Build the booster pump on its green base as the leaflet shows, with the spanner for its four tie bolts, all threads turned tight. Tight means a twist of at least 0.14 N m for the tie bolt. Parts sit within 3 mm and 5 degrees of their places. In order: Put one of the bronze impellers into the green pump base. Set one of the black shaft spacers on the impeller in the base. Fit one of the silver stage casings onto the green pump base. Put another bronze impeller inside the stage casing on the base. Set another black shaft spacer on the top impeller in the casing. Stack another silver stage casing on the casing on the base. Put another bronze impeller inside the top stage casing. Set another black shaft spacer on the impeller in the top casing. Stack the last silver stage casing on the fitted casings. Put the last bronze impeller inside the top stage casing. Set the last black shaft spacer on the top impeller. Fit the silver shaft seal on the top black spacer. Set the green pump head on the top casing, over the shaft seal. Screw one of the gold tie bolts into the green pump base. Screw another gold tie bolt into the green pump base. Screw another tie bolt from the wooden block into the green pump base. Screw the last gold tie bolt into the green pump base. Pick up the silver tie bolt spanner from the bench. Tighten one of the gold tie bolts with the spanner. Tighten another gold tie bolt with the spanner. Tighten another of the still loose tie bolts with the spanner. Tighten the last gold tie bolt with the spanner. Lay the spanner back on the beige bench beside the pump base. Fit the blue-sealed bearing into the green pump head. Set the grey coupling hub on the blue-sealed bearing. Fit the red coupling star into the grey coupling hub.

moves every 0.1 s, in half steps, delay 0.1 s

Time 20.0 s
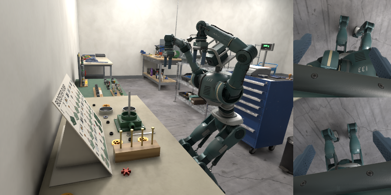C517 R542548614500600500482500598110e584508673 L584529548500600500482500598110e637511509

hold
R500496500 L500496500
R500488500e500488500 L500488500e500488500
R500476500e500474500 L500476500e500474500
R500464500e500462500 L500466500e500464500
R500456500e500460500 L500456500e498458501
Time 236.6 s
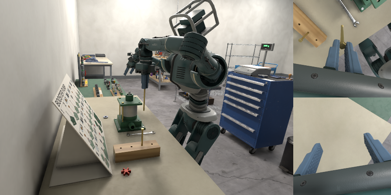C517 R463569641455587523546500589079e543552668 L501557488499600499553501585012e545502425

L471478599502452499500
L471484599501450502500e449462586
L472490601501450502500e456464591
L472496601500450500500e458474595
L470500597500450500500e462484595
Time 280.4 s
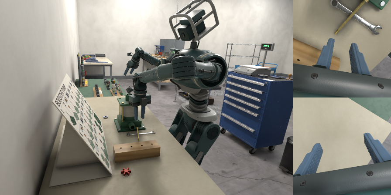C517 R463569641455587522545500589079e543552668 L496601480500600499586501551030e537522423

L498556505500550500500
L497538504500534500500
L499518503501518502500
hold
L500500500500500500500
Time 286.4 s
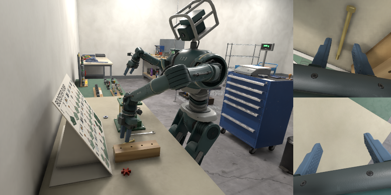C517 R463569641455587522546500589079e543552668 L479621463484598486562499421040e533530425

L543486532472500534500
L544486534473500536500
Re500498500 L541484533473498536500e474538524
L539482534475498535500
L531484527480500528500
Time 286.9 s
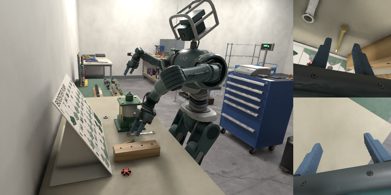C517 R463569641455587522546500589079e543552668 L491617472455581463562499421040e529532429

L522490518487500520500
L511496508494500510500
L504500503497500504500
hold
hold
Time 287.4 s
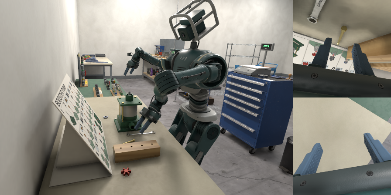C517 R463569641455587522545500589079e543552668 L495615475445571457562500421040e524538435

L496512496499500498500
L489524492
L486532489
L485534487e510526493
L488528488e513526489
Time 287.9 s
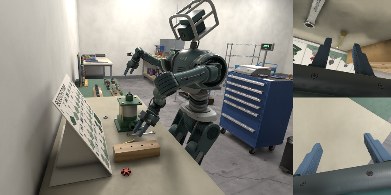C517 R463569641455587522545500589079e543552668 L492620474445571456562499421040e524540435

L489520492e512524492
L490514494
L490512494
L489512492e506508495
L492512493e510514493
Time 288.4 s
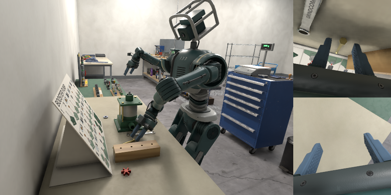C517 R463569641455587522546500589079e543552668 L489625471445571456562499421040e527545433

L496508496e505510497
Le502504499
hold
L500498500
L500500500500498500460
hold
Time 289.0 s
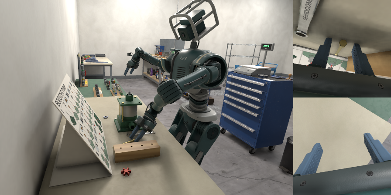C517 R463569641455587522545500589079e543552668 L489626470445571456562499421040e528547432

hold
hold
hold
hold
L500496500
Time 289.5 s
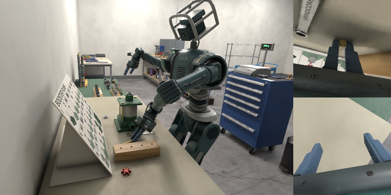C517 R463569641455587522545500589079e543552668 L488626470446571456562499422014e528547433

L500482500
L500462500
L498438501500502500500
L499422503502500499500
L504418516516488492500
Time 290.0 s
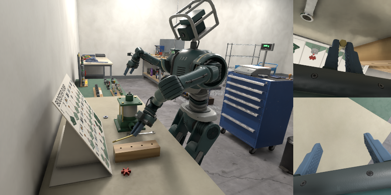C517 R463569641455587522545500589079e543552668 L488616471446572456562499422014e529542431

L509420531534478483500
L510420542546472480500
L511422548551470477500
L510422553553468476500
L510422555553466476500e517474485
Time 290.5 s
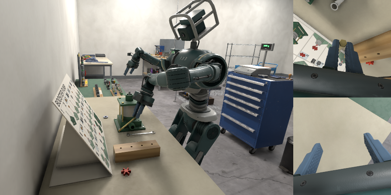C517 R463569641455587522545500589079e543552668 L491595481467592477579514440014e534531425

L510420555553466476500e513478491
L510416555553466476500e513484491
L510418555555468475500e516492488
L508416556553468476500
L508414556553468476500
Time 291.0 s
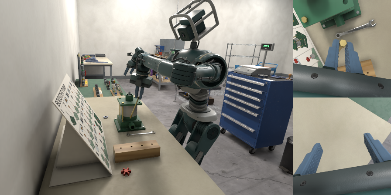C517 R463569641455587522545500589079e543552668 L493572496488597519596516476014e538526422

L507416555553468476500
L504426554555468480500
L503442552553468485500
L502470544545472491500
L498494532532478497500
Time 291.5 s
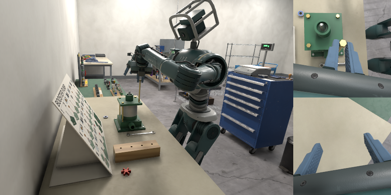C517 R463569641455587522545500589079e543552668 L494553511492579561599502511014e541529419

L497502517518488500500
hold
hold
hold
L501514497e504498498
L501526497498500501500
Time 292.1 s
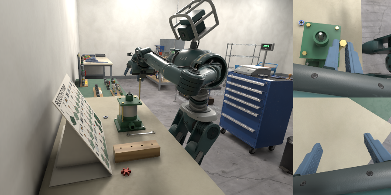C517 R463569641455587522546500589079e543552668 L494553514487571569598500518014e544533418

L500526500
L500520500
L500512500
hold
hold
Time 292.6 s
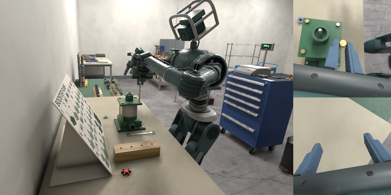C517 R463569641455587522545500589079e543552668 L494559514487572568598501518014e545535417

hold
L500514500
L500530500
L500552500
L500566500
L502576499
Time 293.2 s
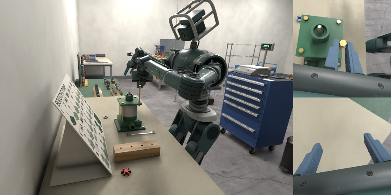C517 R463569641455587522545500589079e543552668 L494565514487572568598501518014e545538417

L502576499e507528501
L500564500
L500548500
L500532500
L500518500
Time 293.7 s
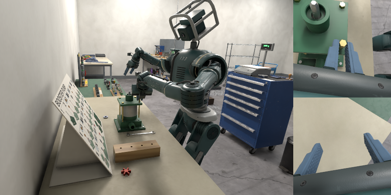C517 R463569641455587522545500589079e543552668 L494583514487572568598501518014e547546417

L498508501
hold
hold
hold
L500500500500500500517
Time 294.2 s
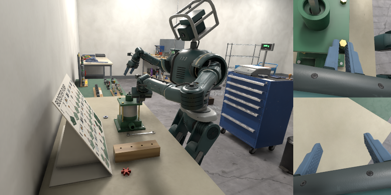C517 R463569641455587522545500589079e543552668 L494586514487572568598501518014e547547417

hold
hold
hold
L501494493
L503482483
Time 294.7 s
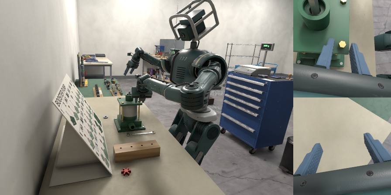C517 R463569641455587522546500589079e543552668 L494586514487572568598501518031e547547417

L503476479497490499500
L501476479491474495500
L497484486485458492500
L493492495481448489500
L492498502483442488500
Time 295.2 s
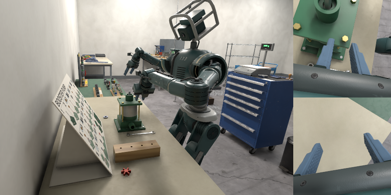C517 R463569641455587522546500589079e543552668 L494581509475578558591499540031e550542415

L493500504482440487500
L495498503483438484500
L495498503485438483500e438468542
L496498502487438482500
L498498501490440480500
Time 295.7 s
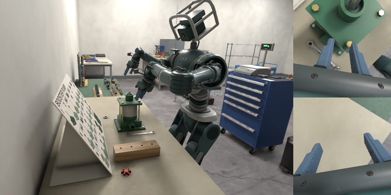C517 R463569641455587523546500589079e543552668 L492580509462589526556499583031e537535422

L501498502492440479500
L502498504494440479500
L503496505496440478500
L504498507500440478500
L504498507502440477500
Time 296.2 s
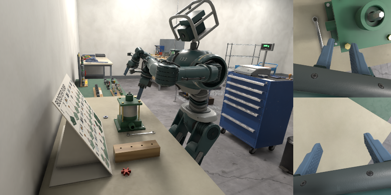C517 R463569641455587522546500589079e543553668 L492579510473596502502499600031e524530435

L504498509504440476500
L503496510505440478500
L504496512507440479500
L505498511506446481500
L504498507506458486500
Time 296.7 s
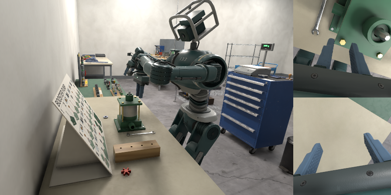C517 R463569641455587522546500589079e543553668 L493578513494600497448499586031e518531443

L501498506505474491500
hold
L500500500500498500500
hold
hold
L500504500500488500500e500494500
